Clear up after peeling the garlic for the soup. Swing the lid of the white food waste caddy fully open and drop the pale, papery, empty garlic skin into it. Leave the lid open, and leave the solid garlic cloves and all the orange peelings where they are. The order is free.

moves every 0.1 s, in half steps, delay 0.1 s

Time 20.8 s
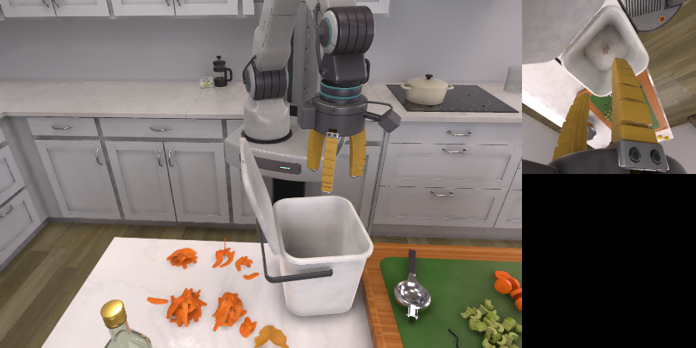C531 R531579386500600500534500594066e515493446

R498500501
hold
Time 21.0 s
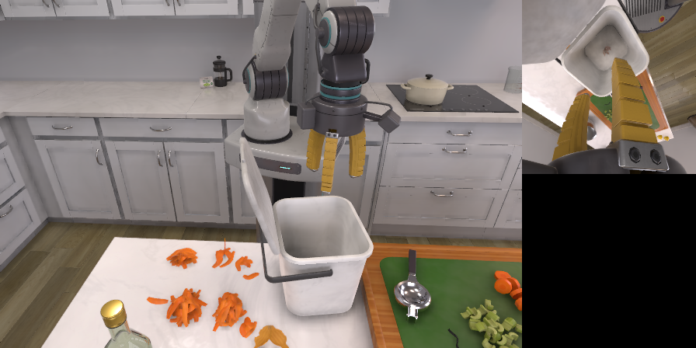C531 R531579386500600500534500594066e515493446

hold
hold
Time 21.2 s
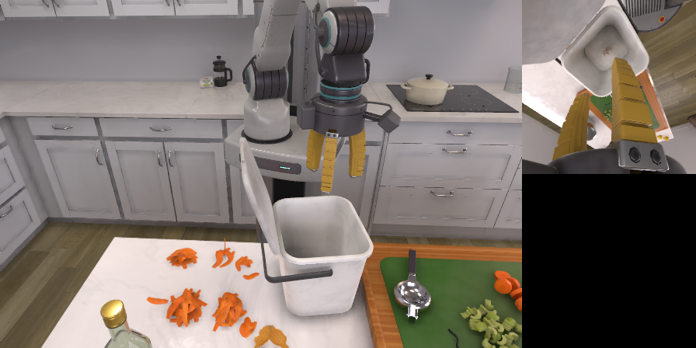C531 R531579386500600500534500594066e515493446

hold
hold
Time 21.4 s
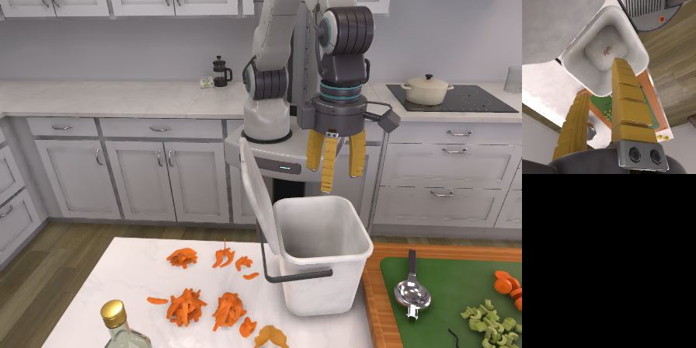C531 R531579386500600500534500594066e515493446

hold
hold
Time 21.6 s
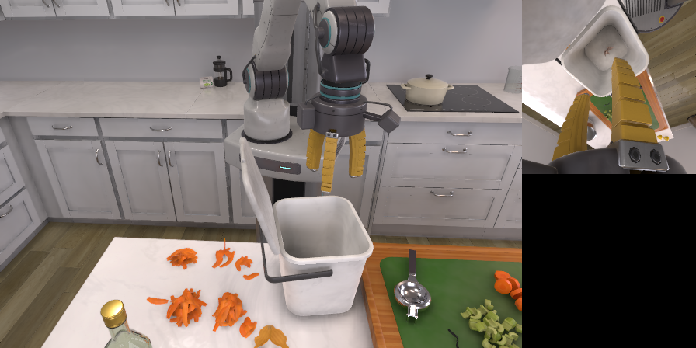C531 R531579386500600500534500594066e515493446

hold
hold
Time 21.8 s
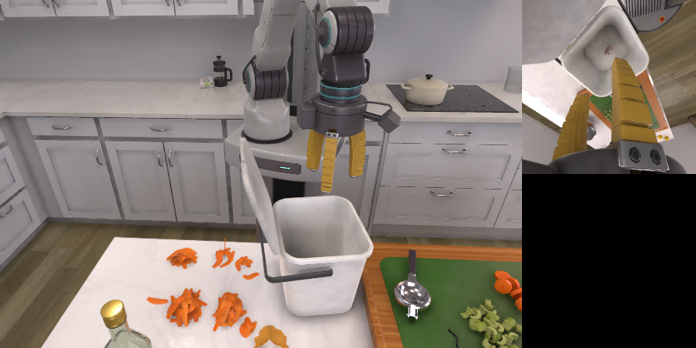C531 R531579386500600500534500594066e515493446

hold
hold
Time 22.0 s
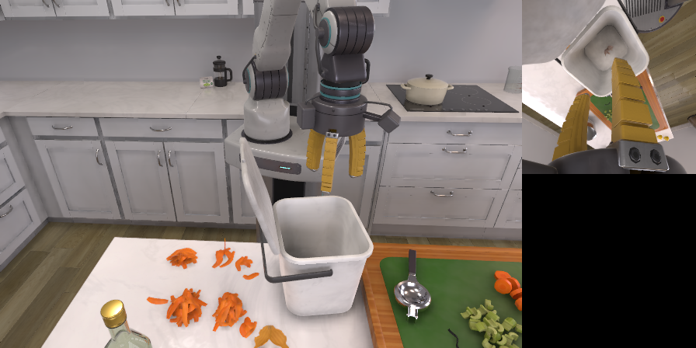C531 R531579386500600500534500594066e515493446

hold
hold
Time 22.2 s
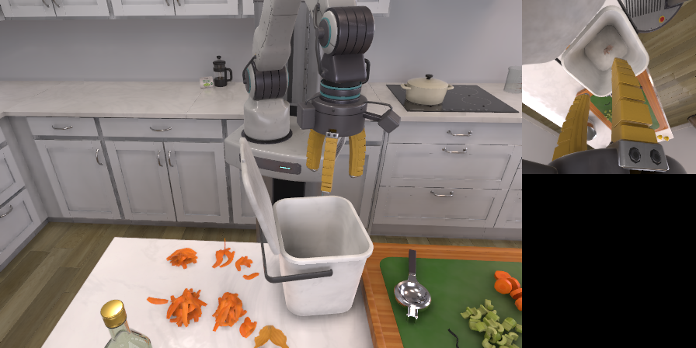C531 R531579386500600500534500594066e515493446

hold
hold
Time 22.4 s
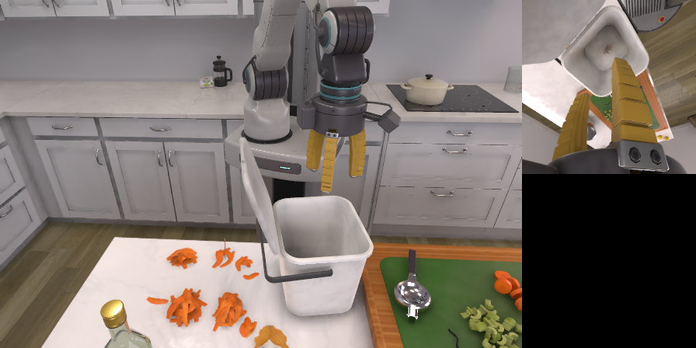C531 R531579386500600500534500594066e515493446

hold
hold
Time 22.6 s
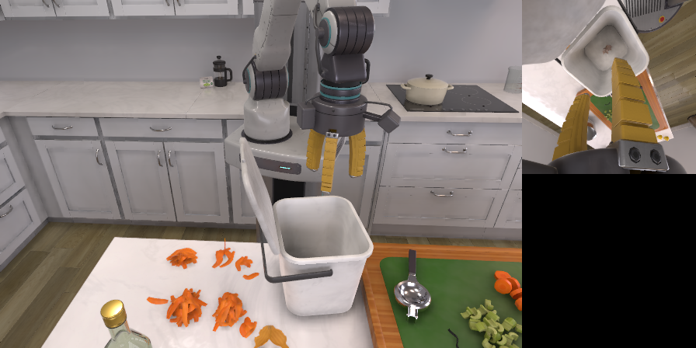C531 R531579386500600500534500594066e515493446

hold
hold
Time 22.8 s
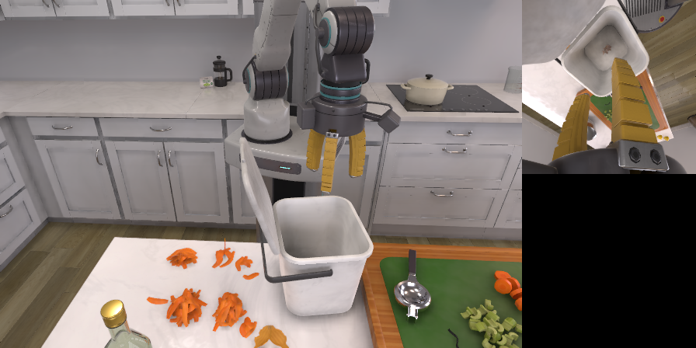C531 R531579386500600500534500594066e515493446

hold
hold
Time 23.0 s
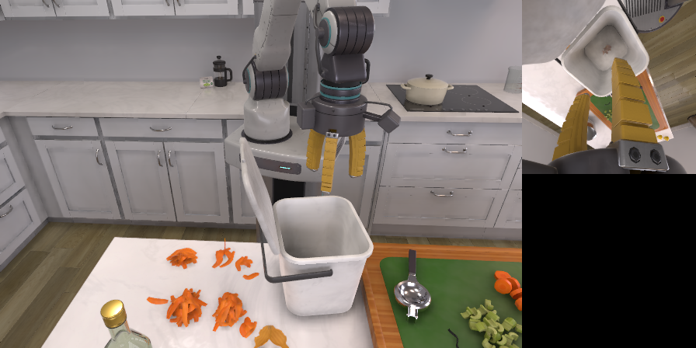C531 R531579386500600500534500594066e515493446

hold
hold
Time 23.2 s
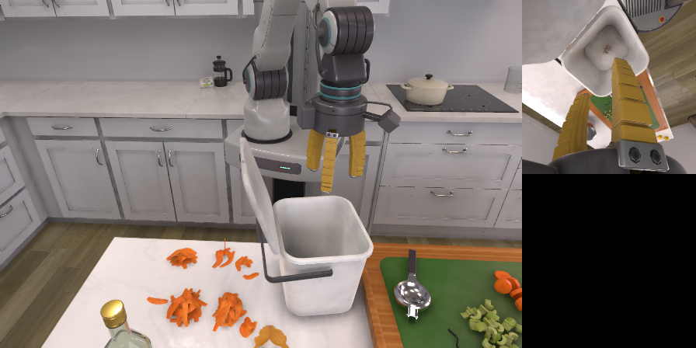C531 R531579386500600500534500594066e515493446

hold
hold
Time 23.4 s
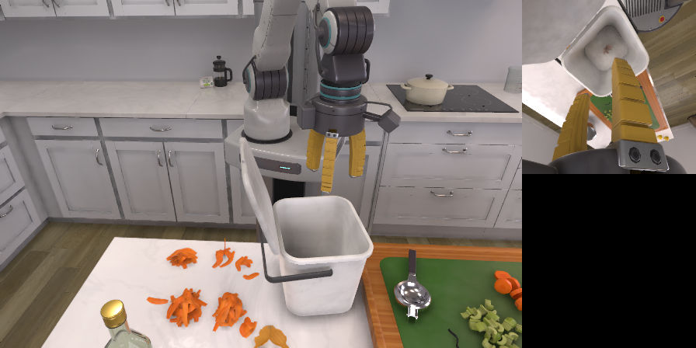C531 R531579386500600500534500594066e515493446

hold
hold
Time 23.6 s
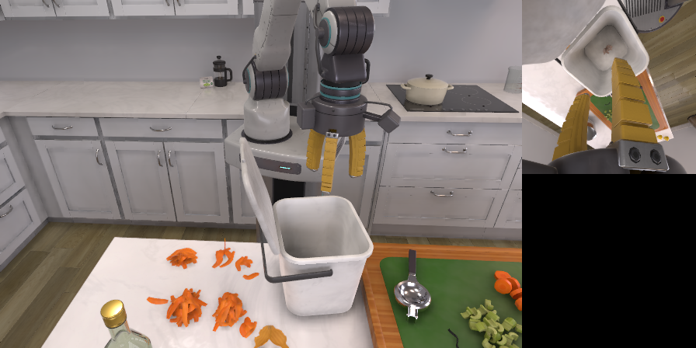C531 R531579386500600500534500594066e515493446

hold
hold
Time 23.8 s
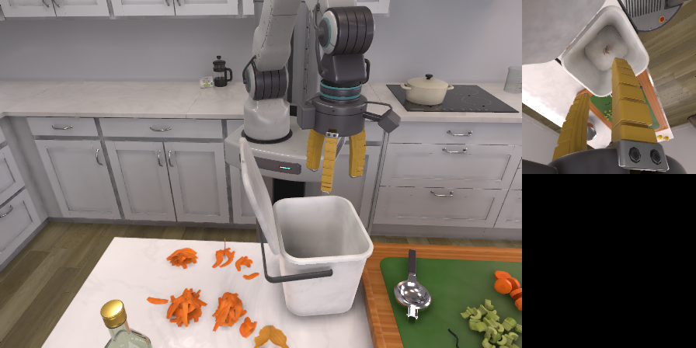C531 R531579386500600500534500594066e515493446

hold
hold
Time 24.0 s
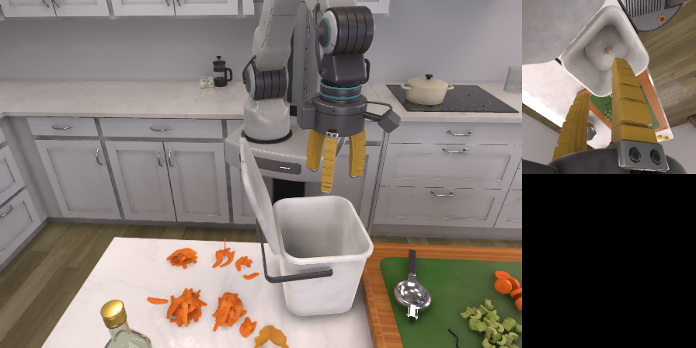C531 R531579386500600500534500594066e515493446

hold
hold
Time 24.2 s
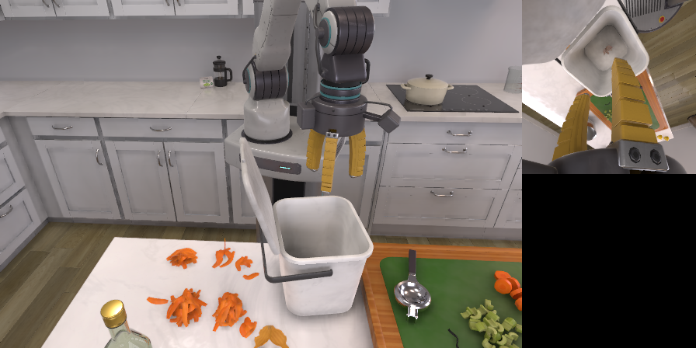C531 R531579386500600500534500594066e515493446

done
